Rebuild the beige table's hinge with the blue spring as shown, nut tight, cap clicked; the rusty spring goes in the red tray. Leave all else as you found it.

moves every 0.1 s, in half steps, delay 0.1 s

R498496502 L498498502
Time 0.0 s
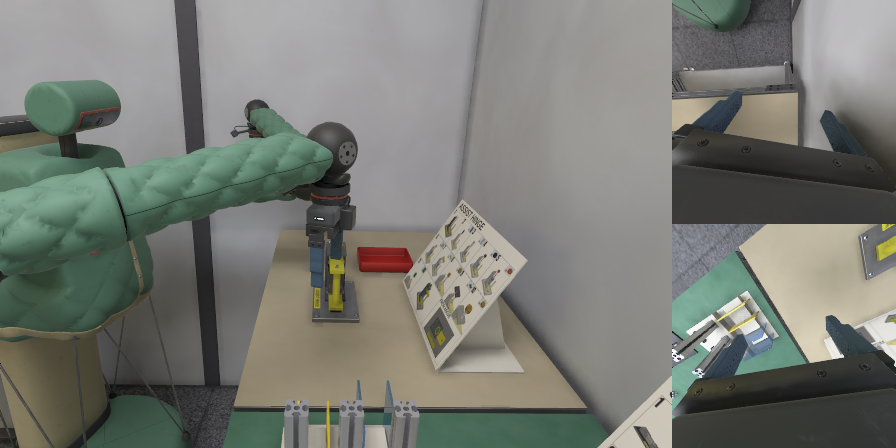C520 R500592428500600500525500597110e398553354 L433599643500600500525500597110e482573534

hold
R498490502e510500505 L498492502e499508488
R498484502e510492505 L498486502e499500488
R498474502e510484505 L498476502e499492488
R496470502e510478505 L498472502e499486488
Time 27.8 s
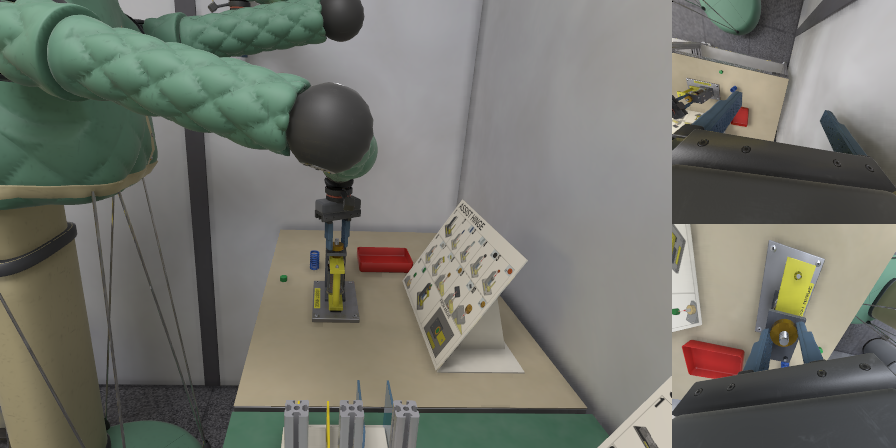C520 R505616516500600500413500450034e497523396 L421499639500600500498500600110e499473548

R498498498500500500490
R498498498500486500490
R498498498500460500500
R498498498500430500500e506482510
R498498498500406500500
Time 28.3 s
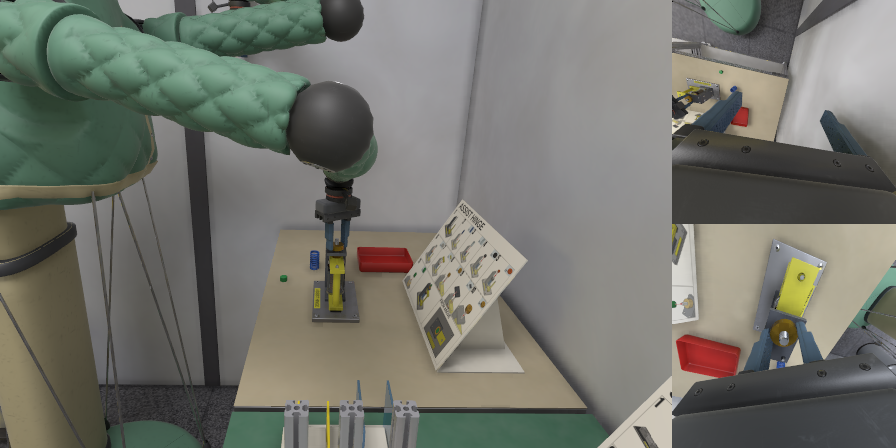C520 R505616516500600500424500435034e497521397 L421499638500600500498500600110e499473548

R498498498500390500500e509470514
R498498498500386500500
R498498498500384500500
R498498498500386500500e507474514
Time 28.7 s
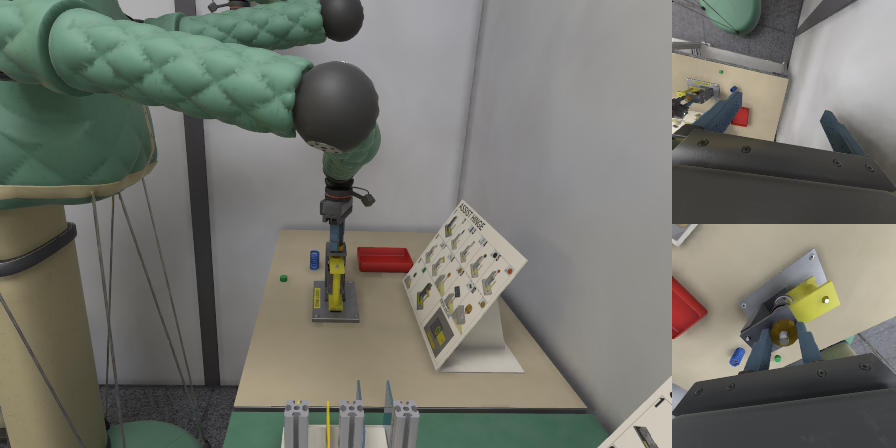C520 R505616516500600500490500400034e499515399 L421499639500600500498500600110e499473547

R498498498500386498500
R498498498500386498500
R498498498500386500500e505478513
R498498498500386500500
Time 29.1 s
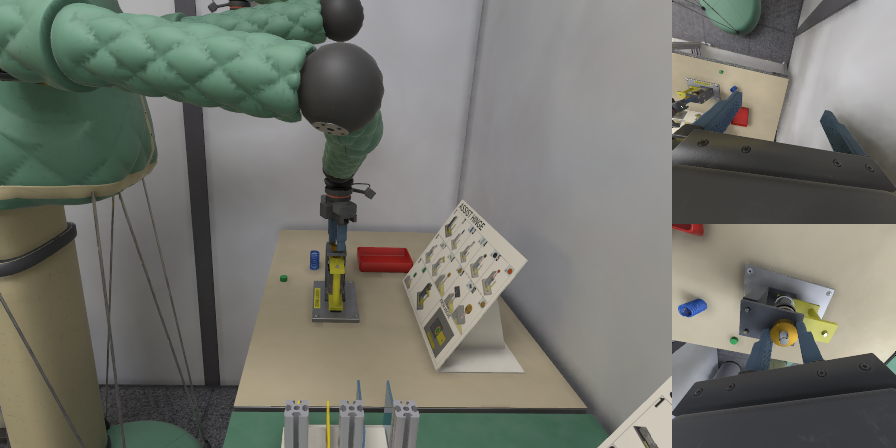C520 R505616516500600500565500424034e500509401 L421499639500600500498500600110e499473547

R498498498500384500500
R498498498500386500500e505482515
R498498498500386500500
R498498498500384500500
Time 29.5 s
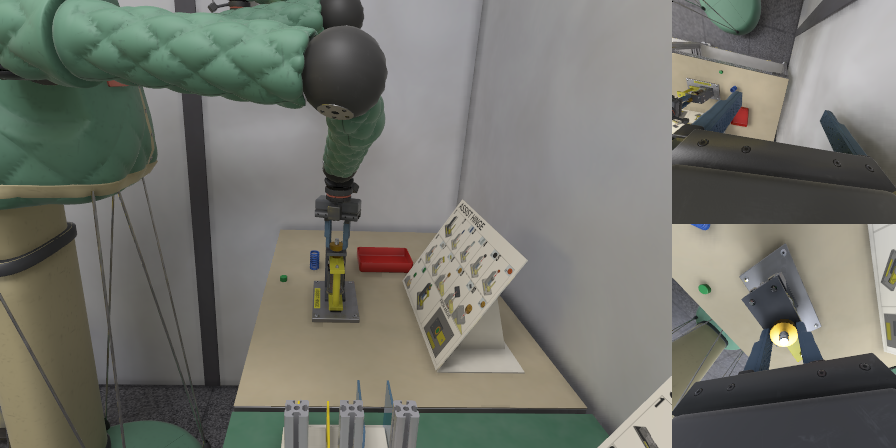C520 R505616516500600500600500496034e501503404 L421499638500600500498500600110e499473547

R498498498500386500500e504482517
R498498498500386500500
R498498498500386500500
R498498498500386498500
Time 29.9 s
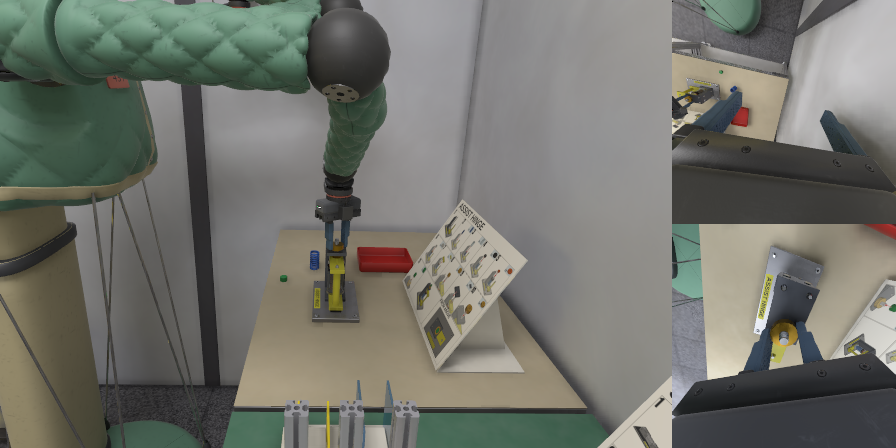C520 R505616516500600500572500569034e501499406 L421499639500600500498500600110e499473547

R498498498500384498500e504486519
R498498498500386500500
R498498498500386500500
R498498498500384500500
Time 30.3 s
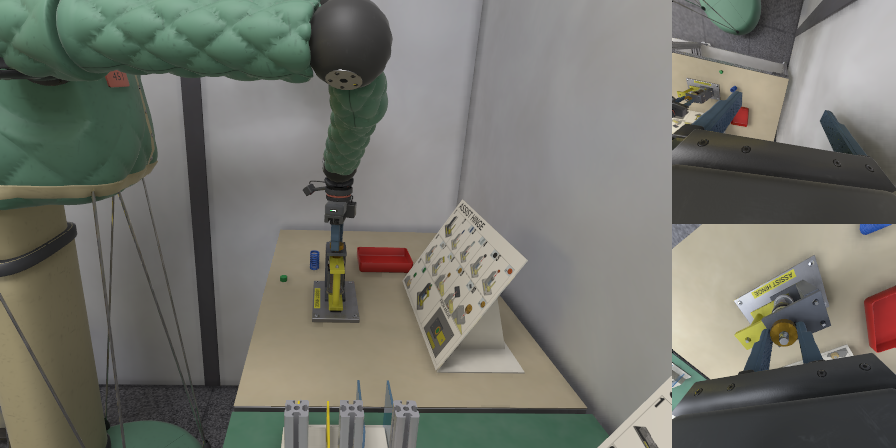C520 R505616516500600500499500600034e502495408 L421499639500600500498500600110e499473547

R498498498500386500500e502494511
R498498498500386500500
R498498498500394500500e502492517
R498498498500414500500
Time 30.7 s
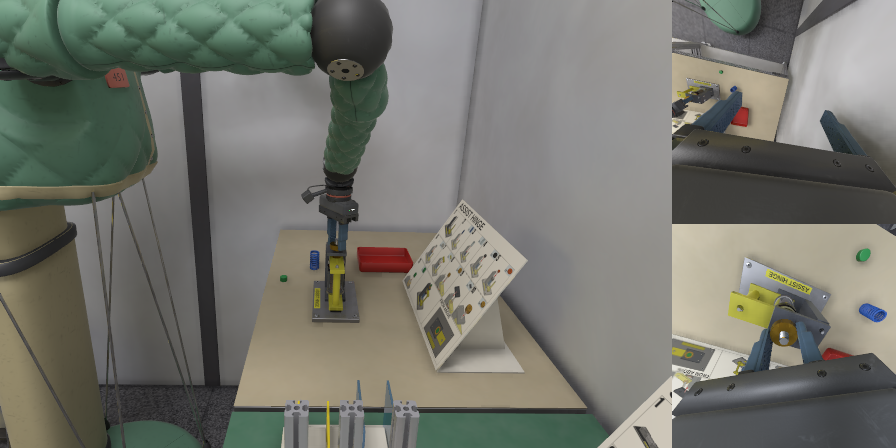C520 R505616516500600500427500568034e502492410 L421499639500600500498500600110e499473547

R498498498500440500500
R498498498500472500500
hold
hold
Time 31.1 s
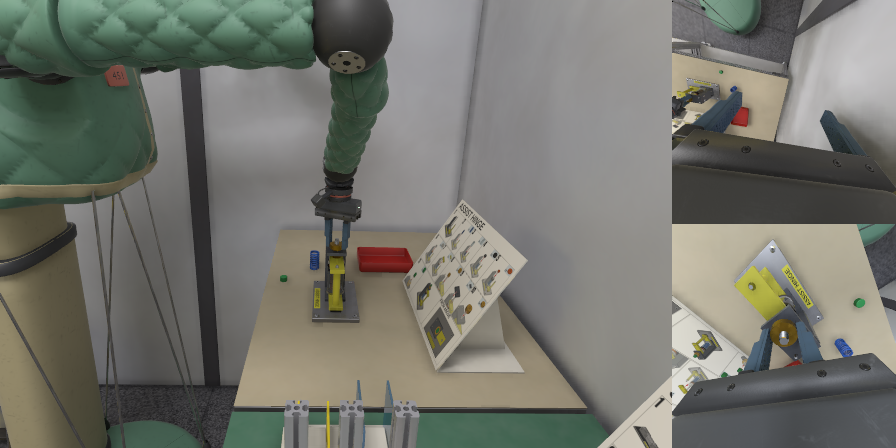C520 R505616516500600500408500538034e502491411 L421499639500600500498500600110e499473547

R498498498500500500513
hold
hold
hold
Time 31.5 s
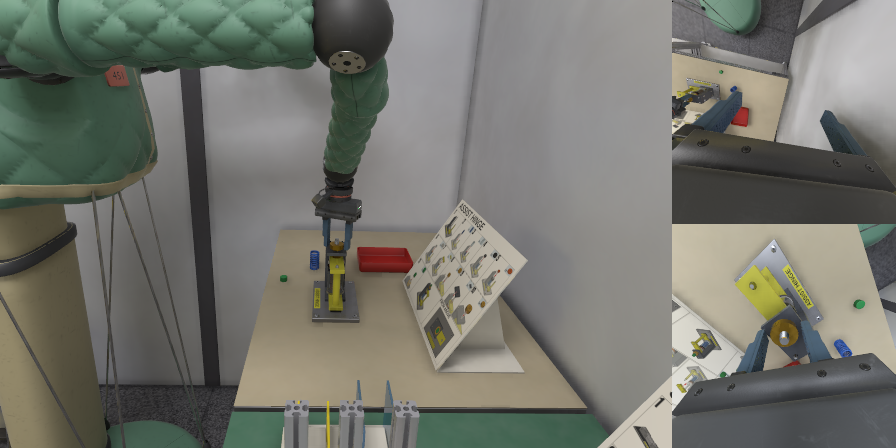C520 R505616516500600500407500538047e502491411 L421499639500600500498500600110e499473547

R497496497500506498500
R497496497500528498500
R497496497500556500500
R498498500500584500500e500518498
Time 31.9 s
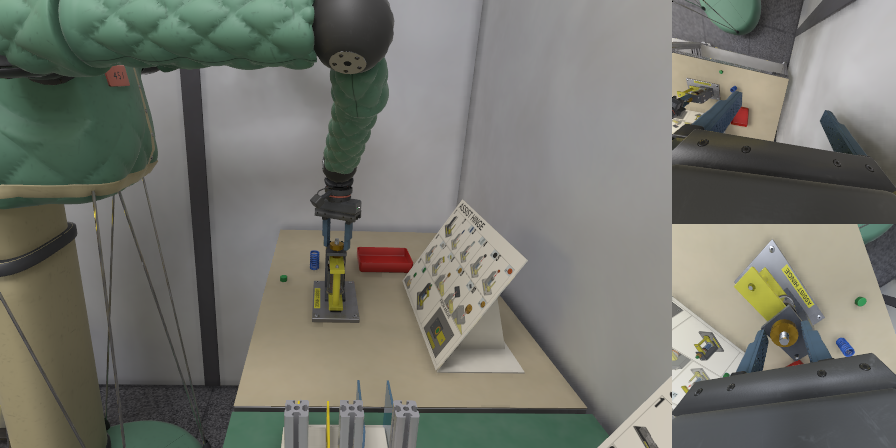C520 R505616516500600500413500550047e502492410 L421499639500600500498500600110e499473548

R498498500500602500500
R498498500500610500500
R498498498500612500500
R497498497500616498500e499524494
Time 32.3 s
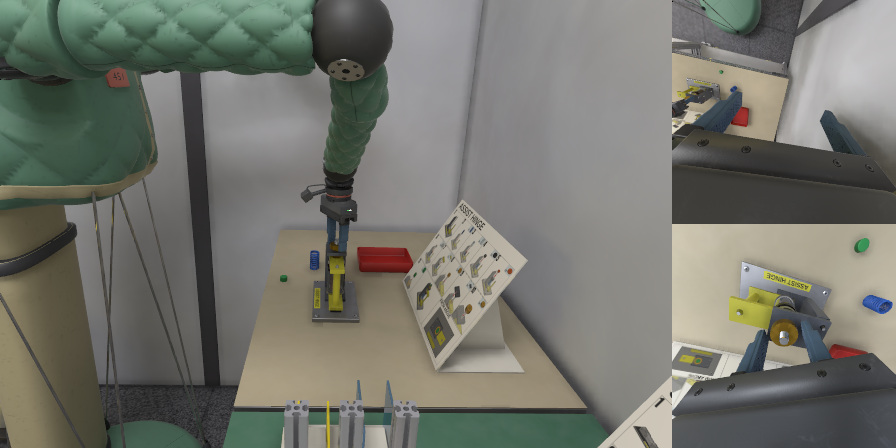C520 R505616516500600499467500594047e502495409 L421499639500600500498500600110e499473547

R496498499500616498500
R496496499502614498500
R498498498502614500500e498530491
R499498496500616500500
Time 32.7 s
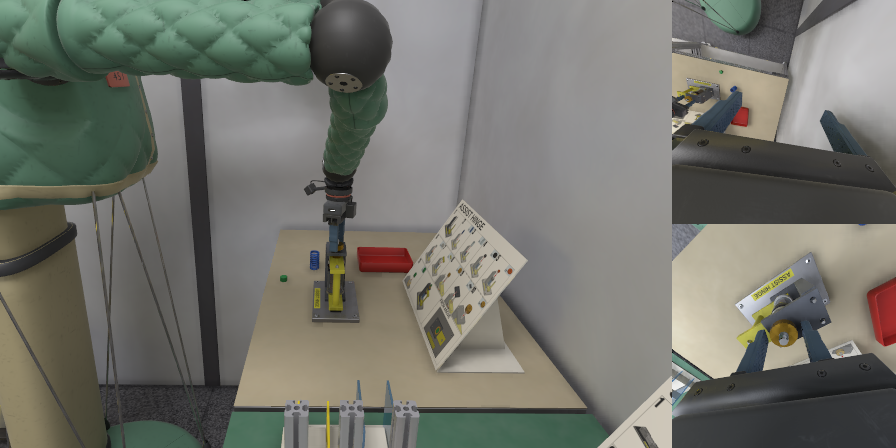C520 R505616516500600500547500588047e501499406 L421499639500600500498500600110e499473548

R498498500500612500500
R496498499500612500500e498526491
R497498497500612500500
R498496498500614498500
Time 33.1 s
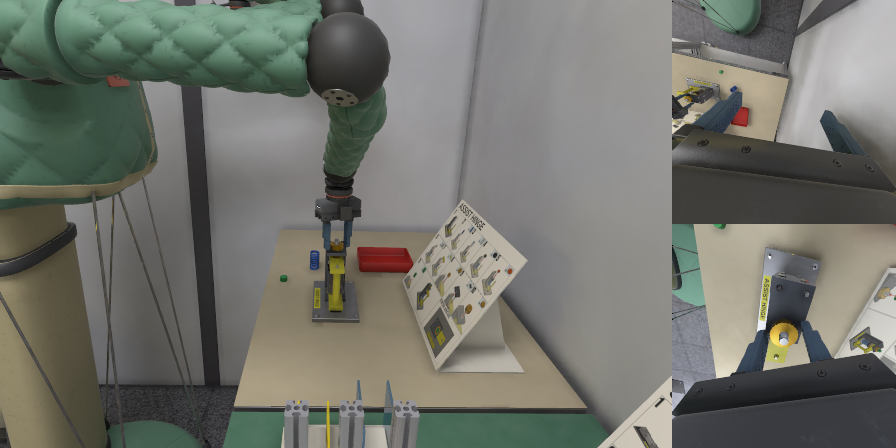C520 R505616516500600500596500527047e501502404 L421499638500600500498500600110e499473548

R498498500500614498500e496532489
R498498498500614500500
R497498497500616500500e496532491
R498498498500612500500
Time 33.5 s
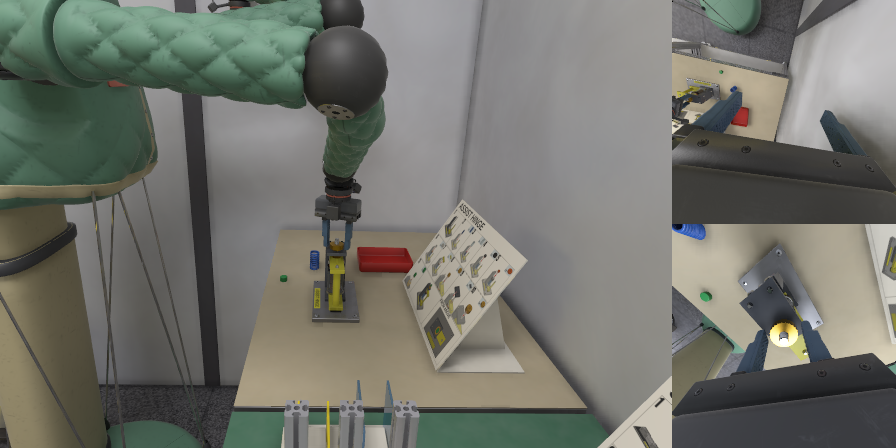C520 R505616516500600500585500448047e500508402 L421499639500600500498500600110e499473548

R498498500500612498500e495532493
R498498500500616498500
R497498497500614500500e495530495
R497498497500614500500
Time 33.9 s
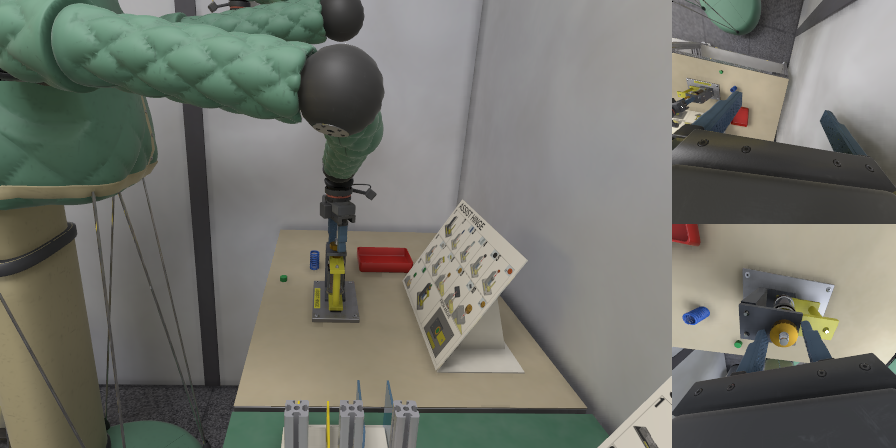C520 R505616516500600500521500402047e499513400 L421499639500600500498500600110e499473548

R498498498500614500500
R498498498500614500500e493536494
R498498498500610500500
R498498500500594498500
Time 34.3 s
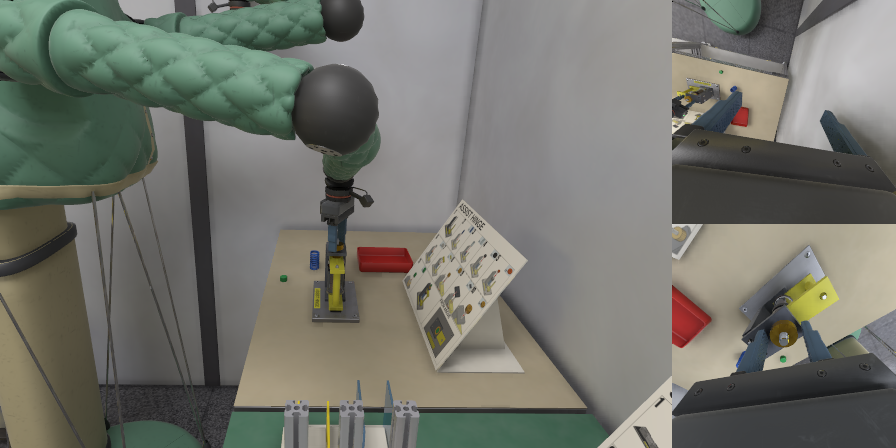C520 R505617516500600500443500418047e498519397 L421499638500600500498500600110e499473548

R496498499500574500500
R496498499500542500500
R498496498500518500500
hold
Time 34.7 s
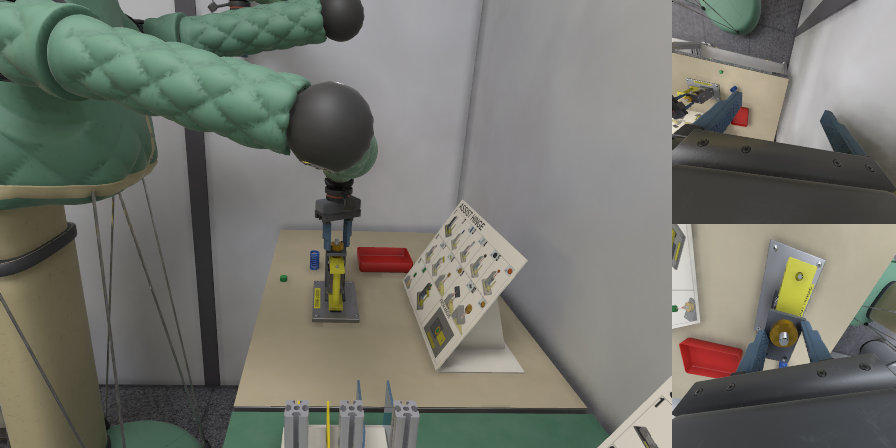C520 R505616516500600500414500450047e497523396 L421499638500600500498500600110e499473548

hold
R497498497500498500460
R498498498500498500460
R498498500500500500460
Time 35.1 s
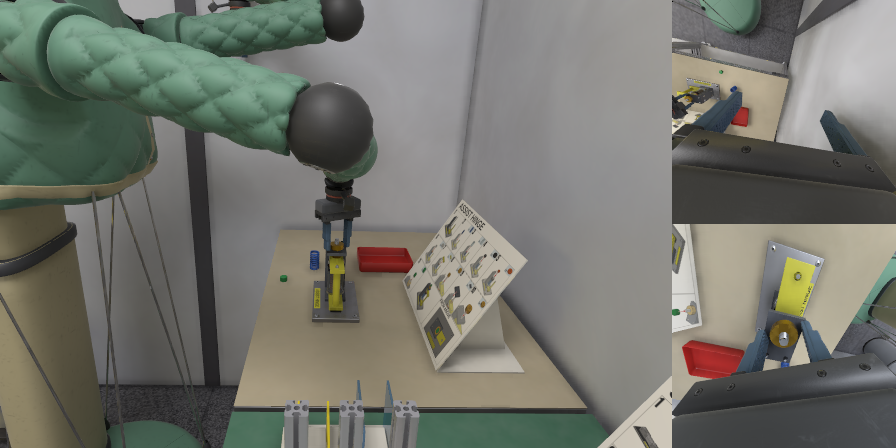C520 R505617516500600500413500450044e497523396 L421499639500600500498500600110e499473548

R498498500500500500460
R496496499500500500490
R496496499500500500490
R496496499500496500490
R496496499500472500500e505488507
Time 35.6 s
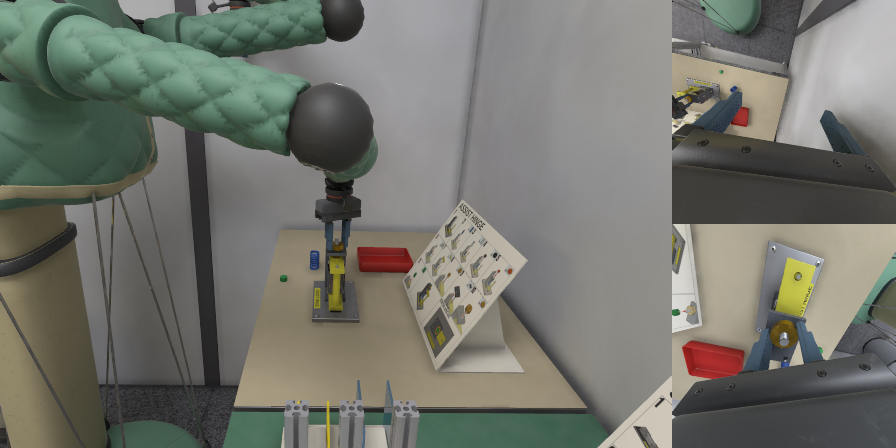C520 R505617516500600500414500450035e497523396 L422499638500600500498500600110e499473548

R496496499500444500500
R496496499500416500500
R496496499500396500500e507478514
R496496499500388500500
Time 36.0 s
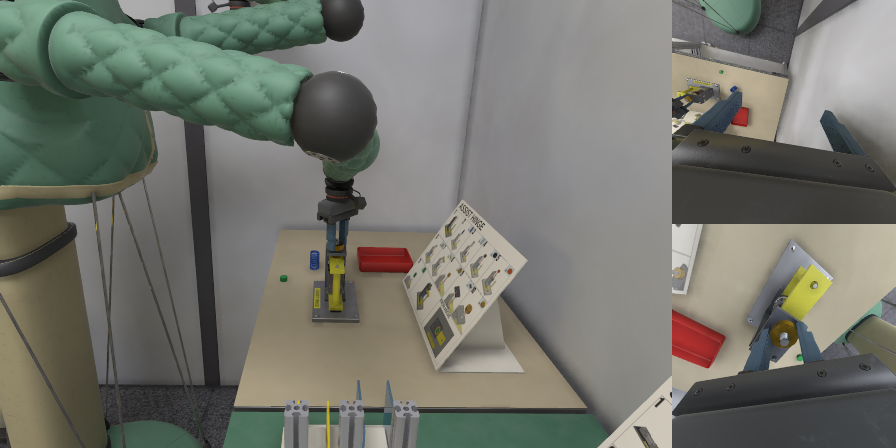C520 R505617516500600500452500412035e498518398 L421499639500600500498500600110e499473548

R496496499500386500500e508472512
R496496499500384500500
R497496497500384500500e507476516
R497496497500382500500
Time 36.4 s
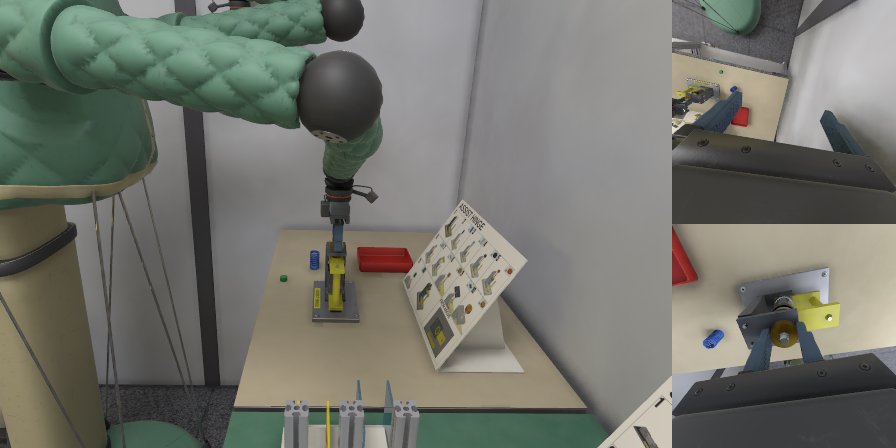C520 R505616516500600500530500404035e499512400 L421499639500600500498500600110e499473548

R497496497500384500500e505478513
R497496497500386500500
R497496497500386500500e505482515
R497496497500386500500
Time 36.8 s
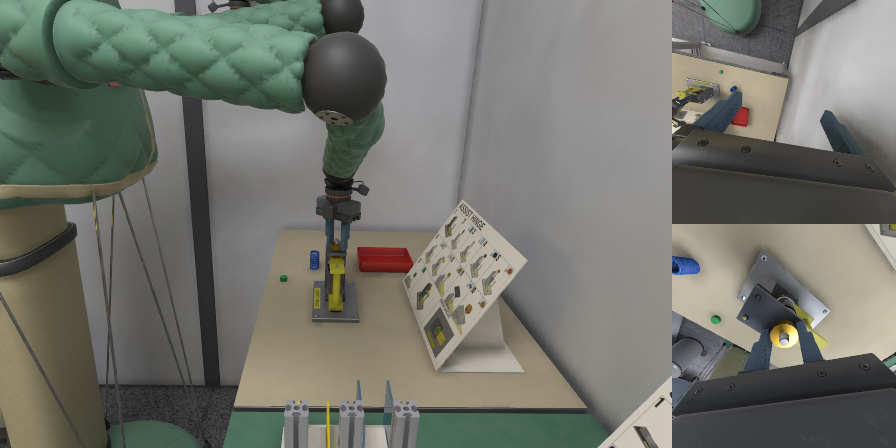C520 R505616516500600500590500456035e500506403 L421499639500600500498500600110e499473548

R497496497500384500500e505478515
R497496495500384500500
R497496495500386500500
R497496495500384500500e503484513
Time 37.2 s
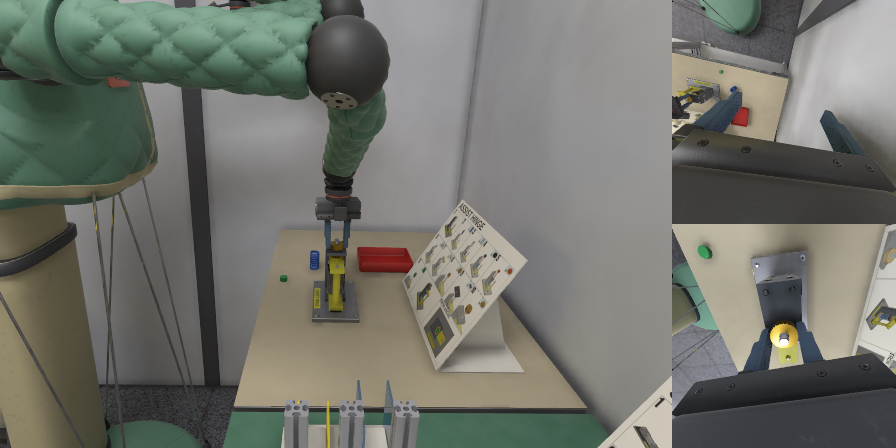C520 R505616516500600500593500536035e501501405 L421499639500600500498500600110e499473548

R499496496500386500500
R499496496498386500500
R499496496498384500500
R499496496500386500500e502488517
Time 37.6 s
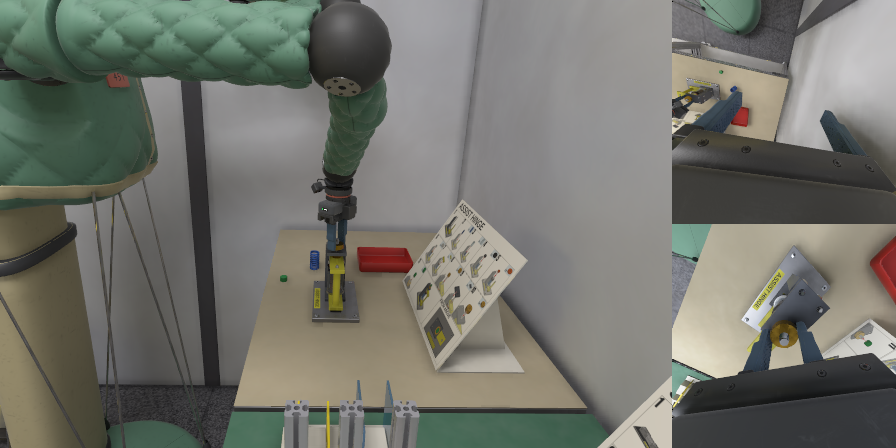C520 R505616516500600500538500592035e502498407 L421499638500600500498500600110e499473547

R498496498500386500500
R498496498498386500500
R498496498500384500500
R498496498500386500500e502490517
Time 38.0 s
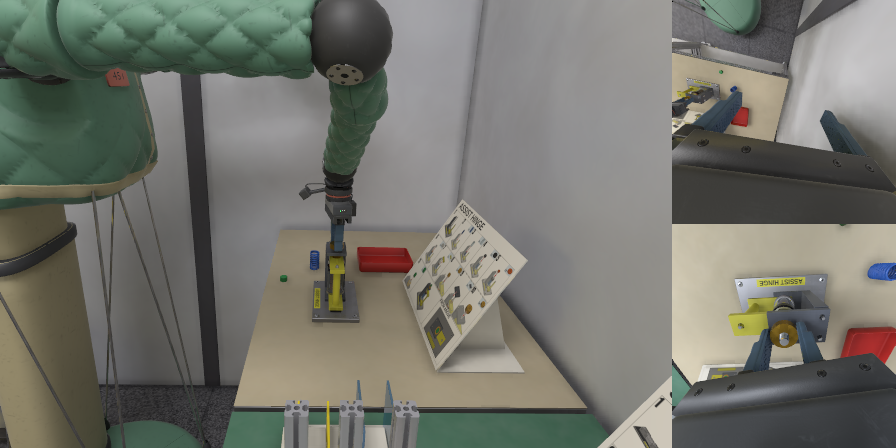C520 R505616516500600500460500591035e502494409 L421499638500600500498500600110e499473547

R498498498500388498500
R498498498500404498500
R498498498500426500500
R498498498500456500500
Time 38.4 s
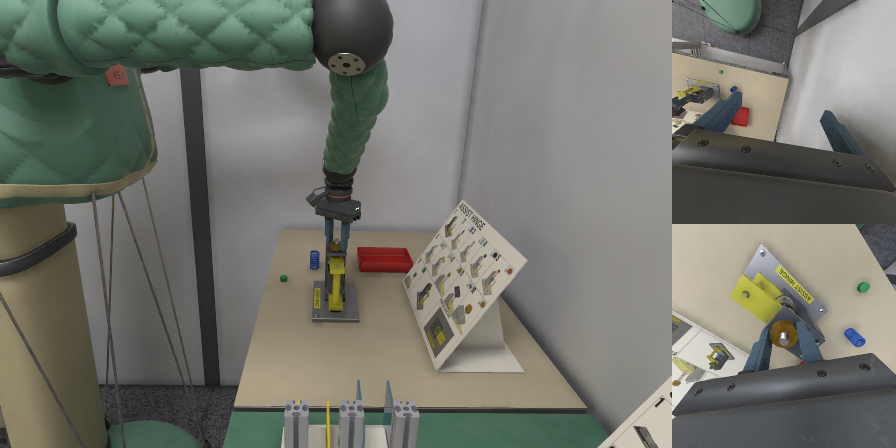C520 R505616516500600500411500545035e502491411 L421499639500600500498500600110e499473547

hold
R498498500500496500500
hold
hold
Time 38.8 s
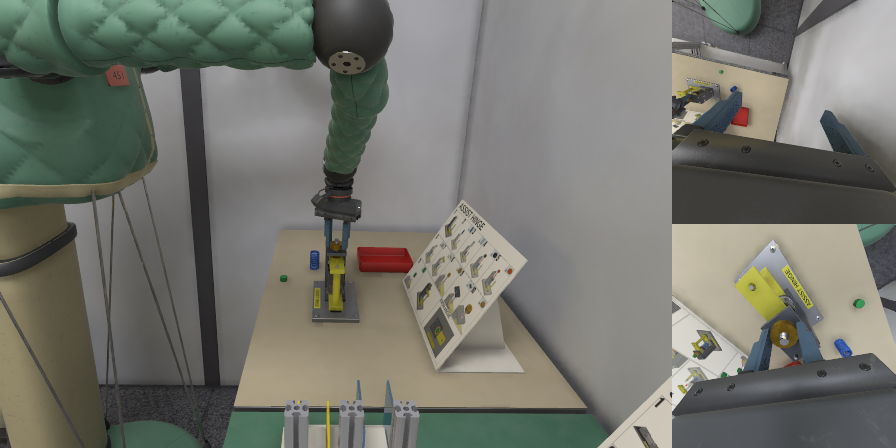C520 R505616516500600500408500538035e502491411 L421499638500600500498500600110e499473547

R498498500500502500512
hold
hold
hold
R498496498500504498500
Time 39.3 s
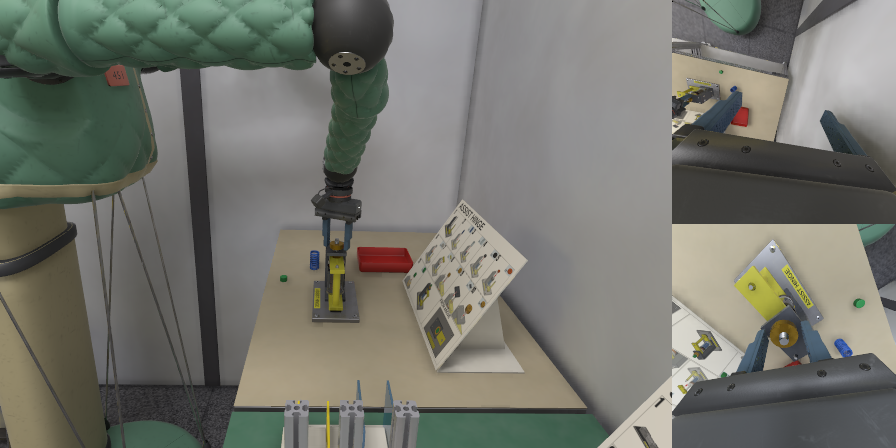C520 R505616516500600500408500539047e502491411 L421499639500600500498500600110e499473548

R497496497500526498500
R497496497500554500500e500510498
R498498498500584500500
R498496498500602500500
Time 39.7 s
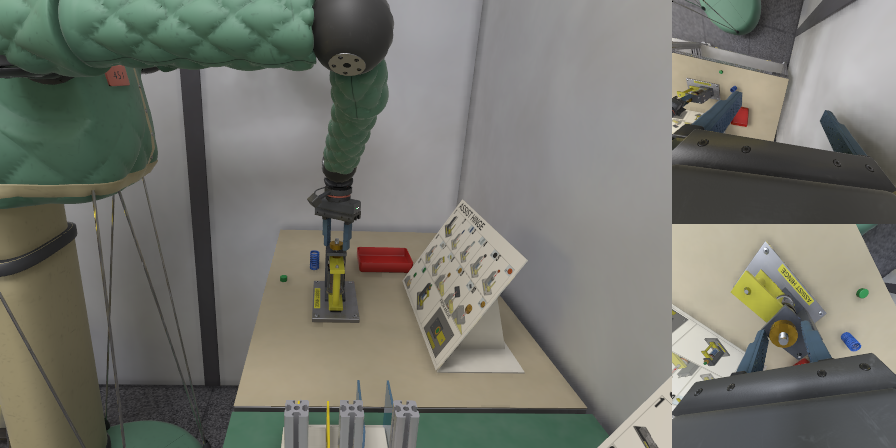C520 R505616516500600500421500561047e502492411 L421499638500600500498500600110e499473547

R497498497500612500500e499526494
R496498499500612500500
R498498500500616500500
R498498498500616500500e500524492
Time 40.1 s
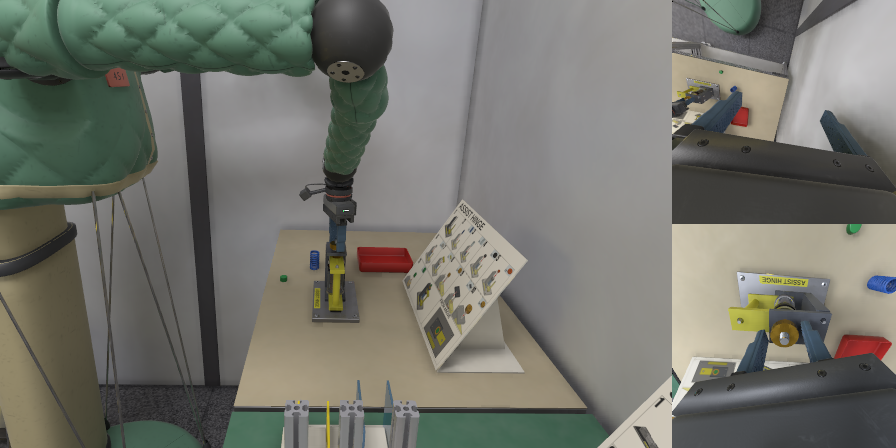C520 R505616516500600500487500599047e502495408 L421499638500600500498500600110e499473548

R498498498500614498500
R497498497500616498500
R497498497502614500500e498528491
R498498498502614500500
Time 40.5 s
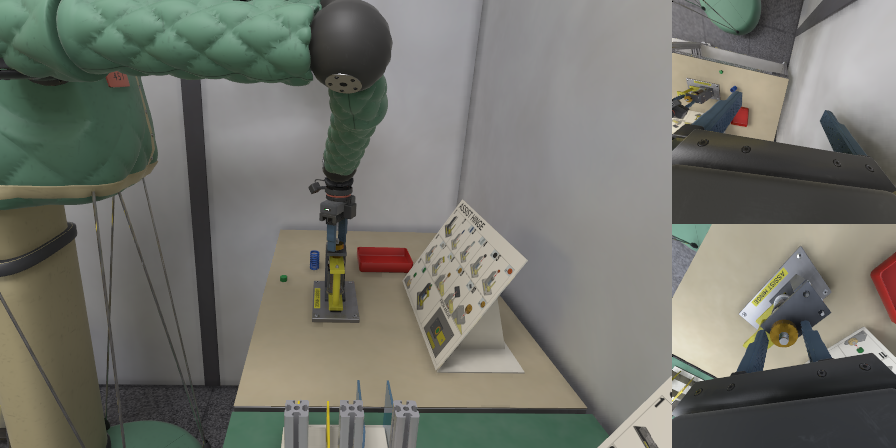C520 R505616516500600500564500577047e501499406 L421499639500600500498500600110e499473548

R500496500500614500500
R498496500500612500500
R496498499500614500500e497530493
R497498497500614498500
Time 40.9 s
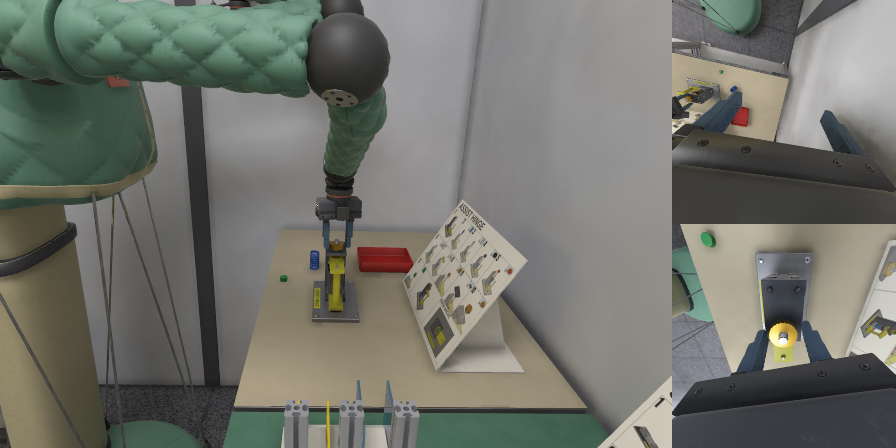C520 R505616516500600500600500507047e501503404 L421499639500600500498500600110e499473548

R498498498500614498500
R498496498500612500500e496530491
R497498497500612500500
R498498498500614500500
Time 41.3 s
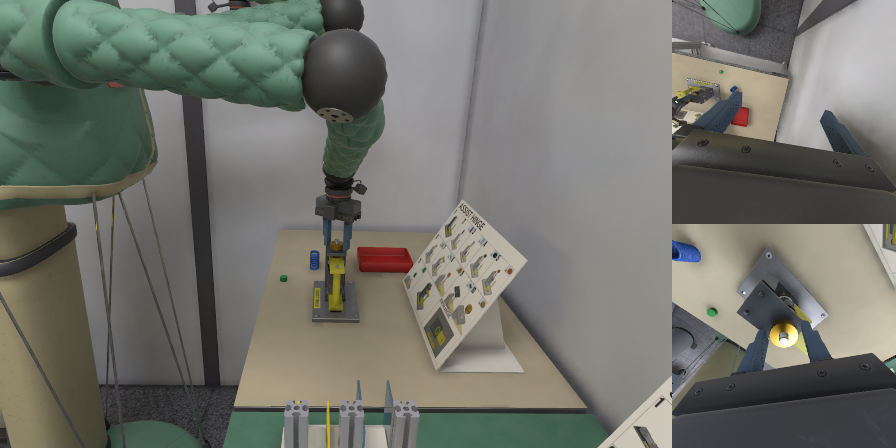C520 R505616516500600500574500432047e500508402 L421499638500600500498500600110e499473548

R496498499500614500500e495532493
R498496500500612500500
R498496500500614500500
R498498498500614500500e493536492
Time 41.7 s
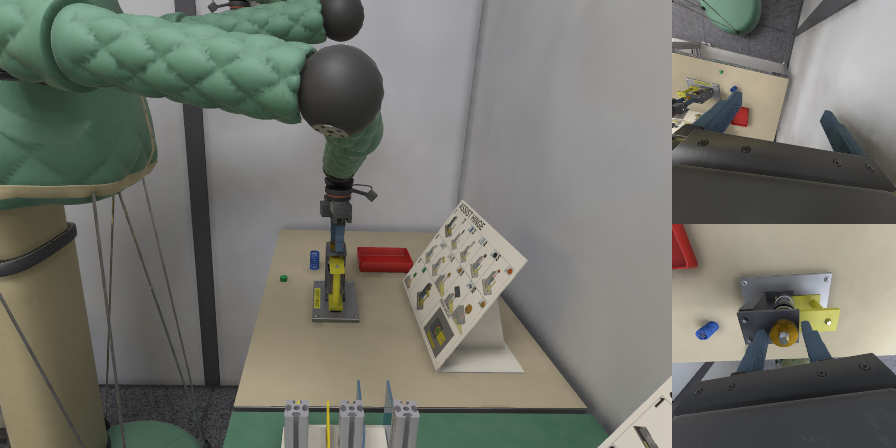C520 R505616516500600500502500400047e499514399 L421499639500600500498500600110e499473548

R497498497500614500500
R498498498500610498500
R497500497500598500500e493534496
R498496498500576500500
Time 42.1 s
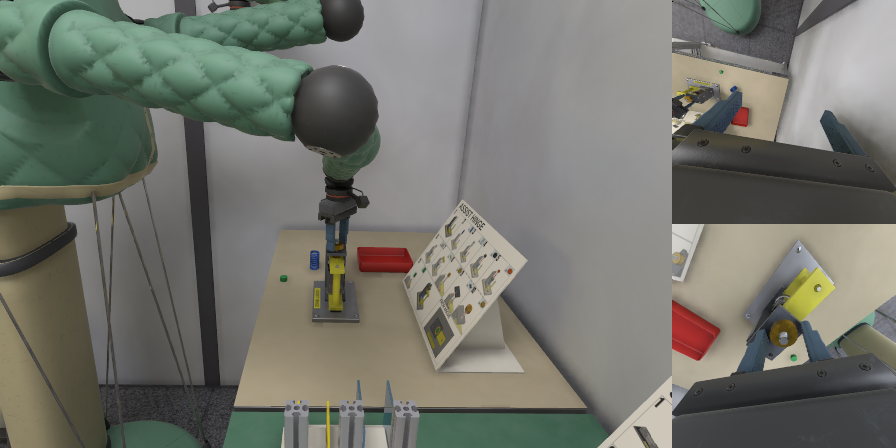C520 R505616516500600500430500429047e497520397 L421499638500600500498500600110e499473548

R498496500500544500500
hold
hold
hold
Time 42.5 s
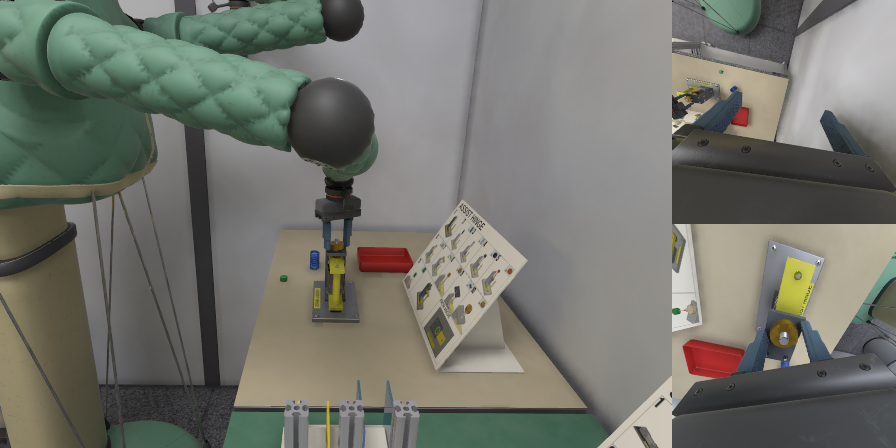C520 R505616516500600500413500450047e497522397 L421499639500600500498500600110e499473548

R497498497500500500460
R497498497500500500460
R498498498500500500460
R498496498500500500464
hold
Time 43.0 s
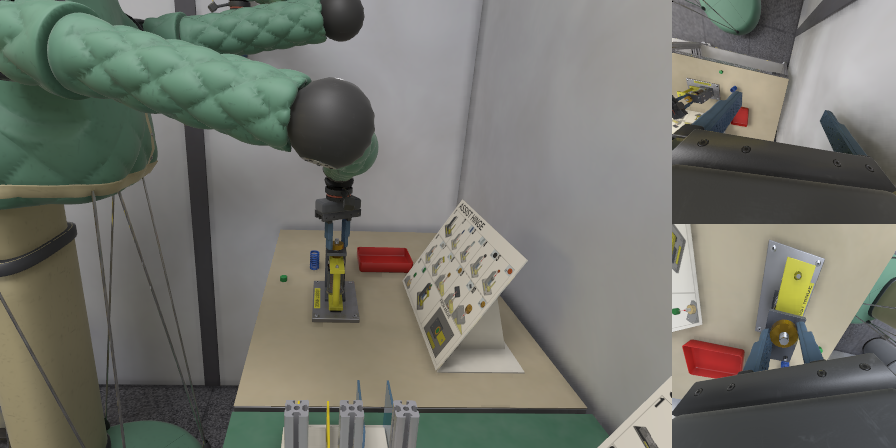C520 R505616516500600500413500450035e497522397 L421499639500600500498500600110e499473548

hold
R498496498500486500500
R498496498500460500500
R498496498500430500500e507482514
R498496498500406500500
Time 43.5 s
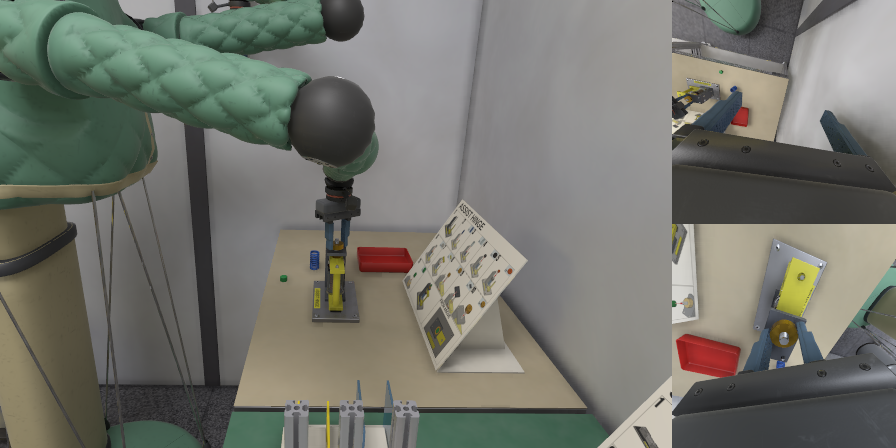C520 R505616516500600500424500435035e497520397 L421499639500600500498500600110e499473548

R498496498500390500500
R498496498500384500500e507474514
R498496498500384500500
R497496497500384500500e507472514
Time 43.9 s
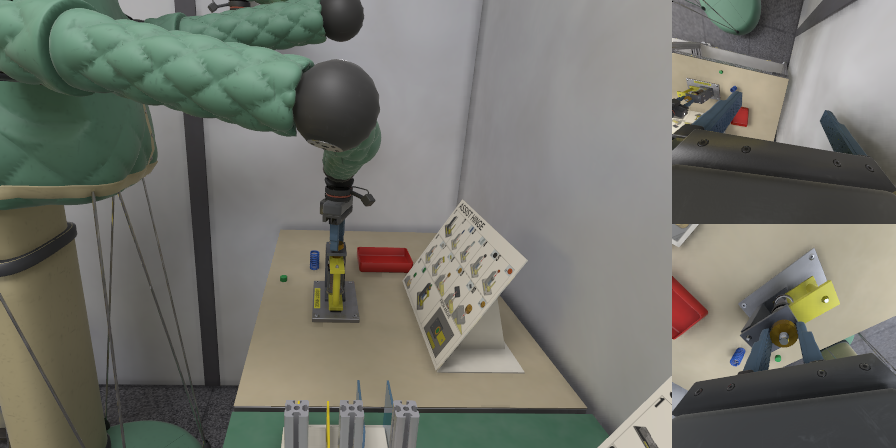C520 R505616516500600500490500401035e499513400 L421499639500600500498500600110e499473547

R497496497500384500500
R497496497500386500500e506476518
R497496497500384500500
R497496497500386500500
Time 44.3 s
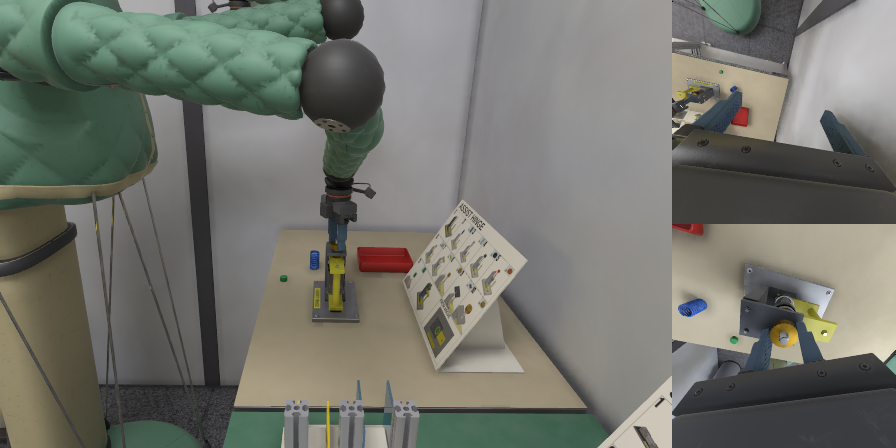C520 R505616516500600500565500424035e500507402 L421499639500600500498500600110e499473548

R498496498500384500500e505482515
R498496498500386500500
R498496498500384500500
R498496498500386500500e503486513
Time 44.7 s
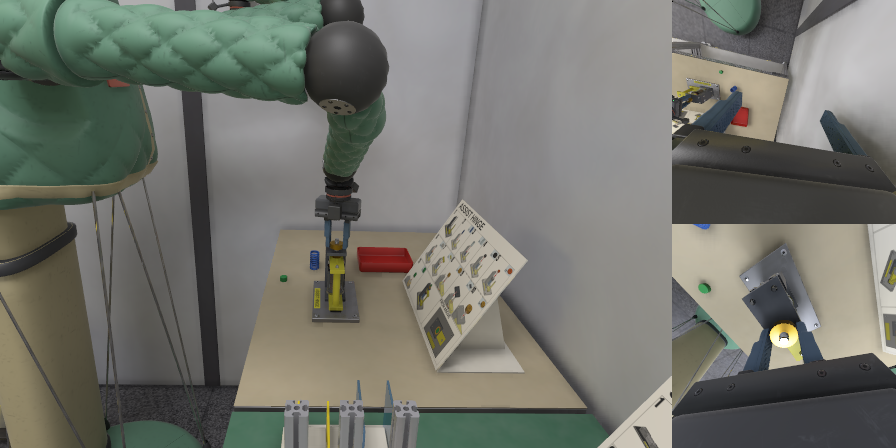C520 R505616516500600500600500495035e501503404 L421499638500600500498500600110e499473548

R498496498500384500500
R498496498500386500500e503484513
R498496498500386500500
R498496498500386500500e503488515
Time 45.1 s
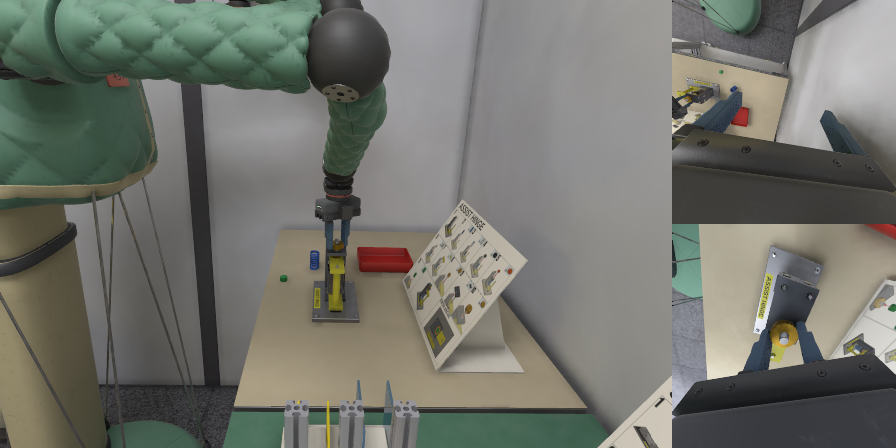C520 R505616516500600500572500570035e501498406 L421499639500600500498500600110e499473547

R498496498500386500500
R498496498500384500500e502490517
R498496498500386500500
R498496498500386500500
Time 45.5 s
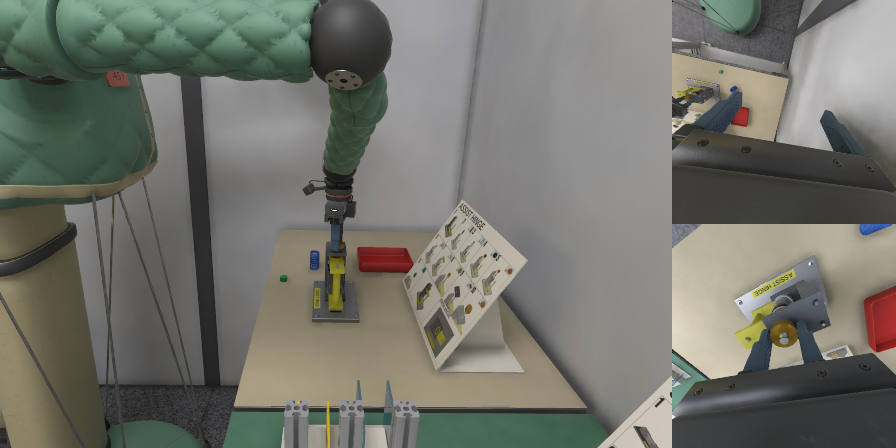C520 R505616516500600500499500600035e502495409 L421499638500600500498500600110e499473547

R498496498500388500500e502490517
R498498498500386500500
R498498498500394500500
R498498498500410500500
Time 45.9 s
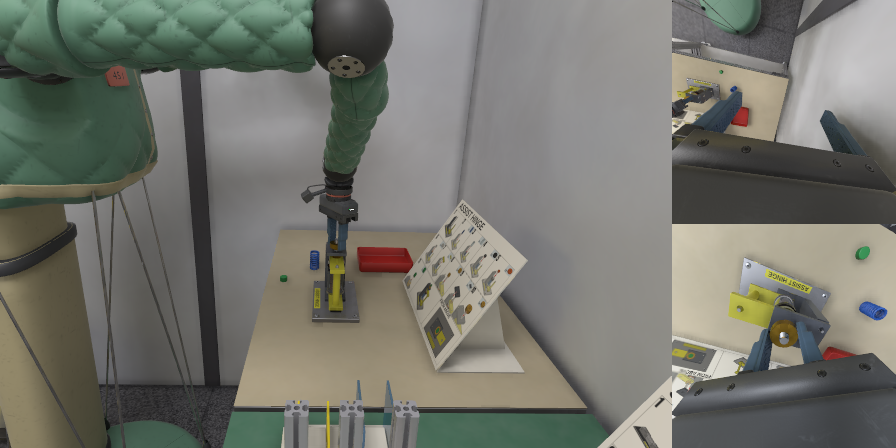C520 R505616516500600500427500569035e502491410 L421499639500600500498500600110e499473547

R498498498500440500500
R498498498500470500500
hold
hold
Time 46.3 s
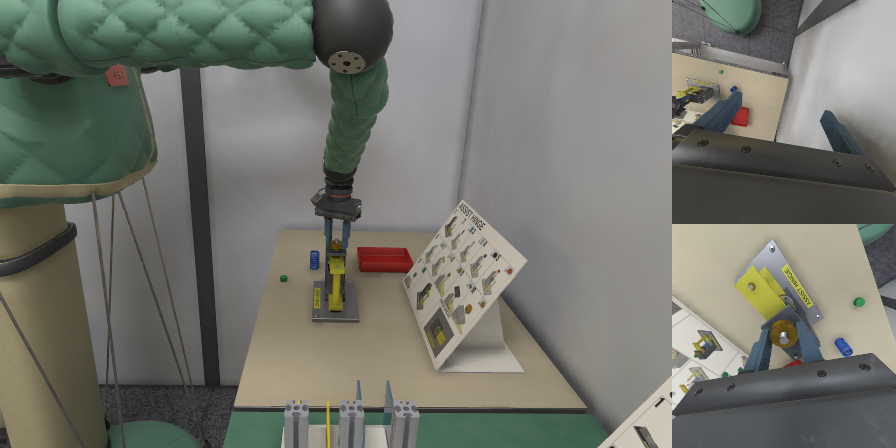C520 R505616516500600500408500538035e502491411 L421499638500600500498500600110e499473547

R498498498500500500512
hold
hold
hold
